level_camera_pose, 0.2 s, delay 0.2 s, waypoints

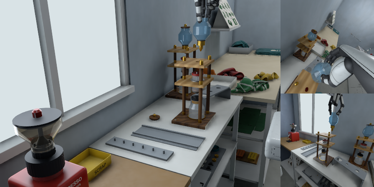R 307 70 1373, 0 100 2, 52 -1 85, 47, tips 21 31 176, 34 99 178, 8 100 178, -14 61 79, -31 59 72. Base. Camera 593, -1 31 95, 100 5 0
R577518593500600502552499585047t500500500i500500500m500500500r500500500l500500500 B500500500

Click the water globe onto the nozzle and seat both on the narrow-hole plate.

R571519582500600500556500583033t502522495i499489499m500490497l501500500
